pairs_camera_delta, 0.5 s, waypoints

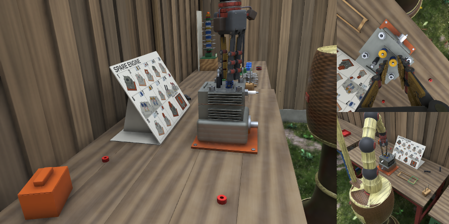R 188 -122 786, 7 94 33, 46 26 -85, 27. Base. Camera 381, -7 -94 -33

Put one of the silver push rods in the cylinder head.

position x=-1 y=-10 z=-2 rotation rx=+0.1 ry=+0.3 rz=+0.0 | base forward=+0 left=+0 turn_left=+0.0
